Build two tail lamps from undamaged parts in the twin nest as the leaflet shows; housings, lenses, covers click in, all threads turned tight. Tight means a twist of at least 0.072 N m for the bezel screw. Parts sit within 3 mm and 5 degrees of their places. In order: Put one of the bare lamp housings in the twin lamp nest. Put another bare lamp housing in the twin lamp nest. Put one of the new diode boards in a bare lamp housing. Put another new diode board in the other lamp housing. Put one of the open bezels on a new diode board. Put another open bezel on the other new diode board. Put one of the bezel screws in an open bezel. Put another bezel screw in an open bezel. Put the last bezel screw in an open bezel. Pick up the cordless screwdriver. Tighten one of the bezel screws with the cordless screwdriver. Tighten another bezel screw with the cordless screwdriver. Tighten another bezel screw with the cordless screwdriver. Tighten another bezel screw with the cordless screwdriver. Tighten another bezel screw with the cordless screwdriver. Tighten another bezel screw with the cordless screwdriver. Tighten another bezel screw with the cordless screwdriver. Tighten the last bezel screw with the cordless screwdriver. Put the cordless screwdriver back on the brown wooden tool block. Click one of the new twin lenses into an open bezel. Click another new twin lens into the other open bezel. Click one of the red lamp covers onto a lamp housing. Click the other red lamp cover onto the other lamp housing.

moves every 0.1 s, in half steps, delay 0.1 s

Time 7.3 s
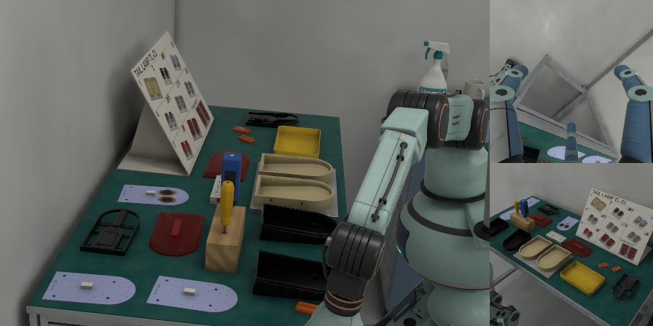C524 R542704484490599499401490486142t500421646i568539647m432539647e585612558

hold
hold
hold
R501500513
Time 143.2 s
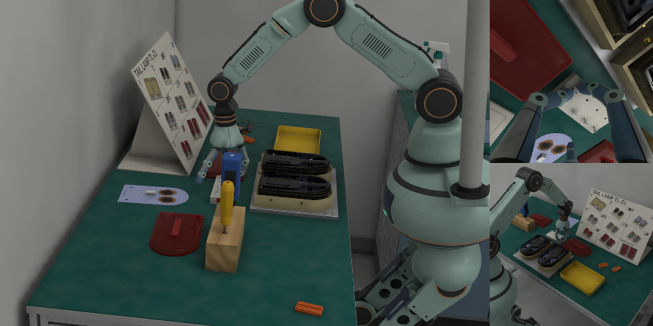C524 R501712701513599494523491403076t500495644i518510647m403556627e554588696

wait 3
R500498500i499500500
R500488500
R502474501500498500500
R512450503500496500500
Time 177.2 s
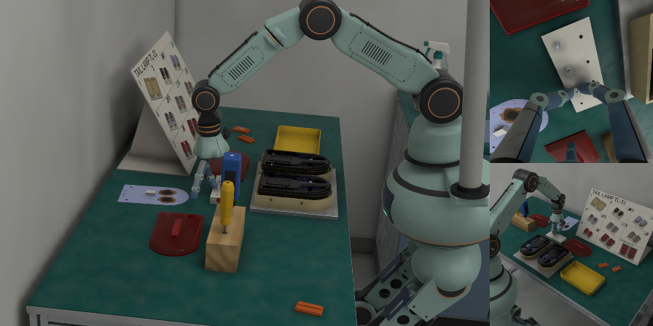C524 R492712684514599499555491417077t500496645i519511647m402556627e550594685

hold
Rt500499500
Ri499500500
hold
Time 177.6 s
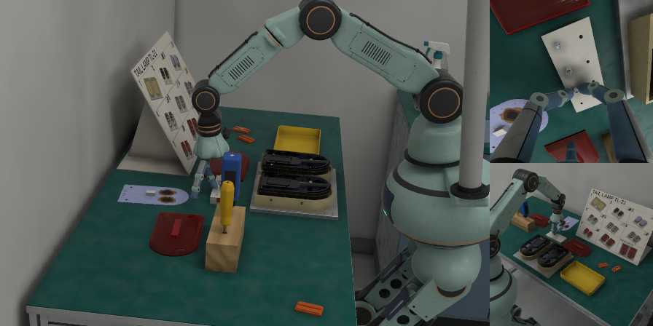C524 R492712684514599499555491417077t500495645i519510647m402556627e550594685

hold
hold
hold
R500498500
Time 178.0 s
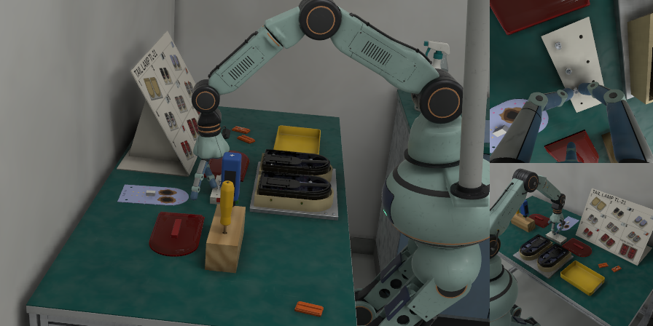C524 R492712684514599499555491417077t500495645i518511647m402556627e550594685

R500488500
R503472499
R518452495i499499500
R538438486
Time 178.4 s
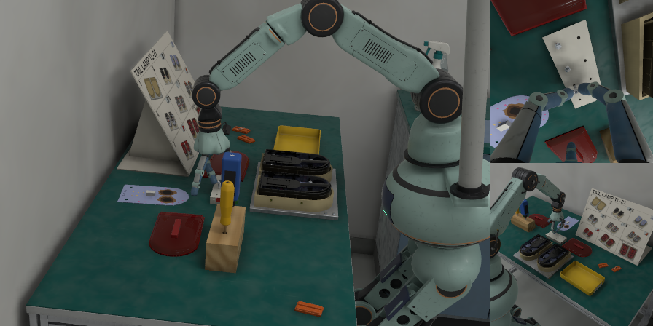C524 R493706683514599499555491417077t500495645i518511647m402556627e553589685

R565444478
R589460474499500502500
R600472475
R605478475500500500500
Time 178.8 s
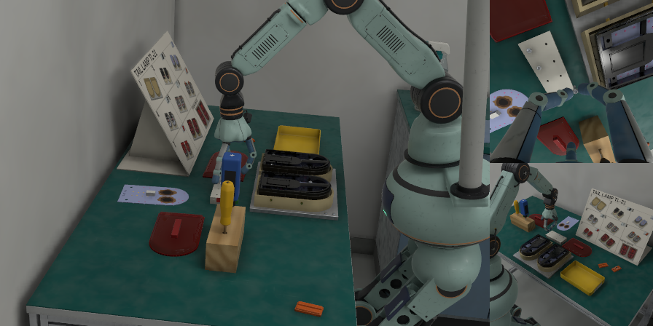C524 R511697678512599499556492417076t500495645i518510647m402556627e565573683

R604484477500500500500
R605486478
R601488480500500500500
R596492481
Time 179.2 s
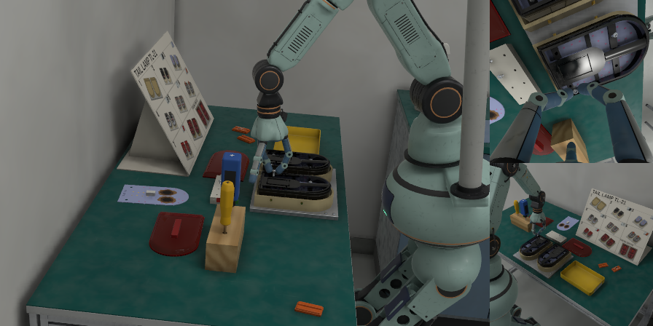C524 R533693674511599499556493417076t500495645i518510647m402556627e579562682

R589500484
R578510487
R557524489
R539532492
